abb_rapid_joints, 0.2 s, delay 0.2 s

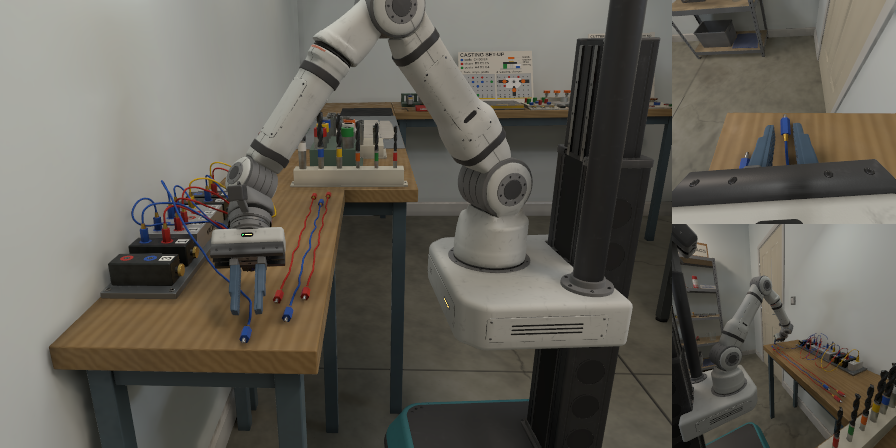R joints -17 30 113 74 50 49, 519 317 40, -2 77 -64, 100 2 0, 23. Torso joints 362. Base. Camera 397 1028 411, -2 -94 -33, -100 3 -2
MoveAbsJ [-17.5,30.2,113.3,74.2,50.0,48.6], vmax, fine, tool0;
g_MoveTo 23.0;
Set_torso [361.8];
Set_base [0.0,0.0,0.0];

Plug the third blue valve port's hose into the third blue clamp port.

MoveAbsJ [-19.5,33.3,113.2,78.9,47.3,44.7], vmax, fine, tool0;
Set_base [0.1,0.0,0.0];
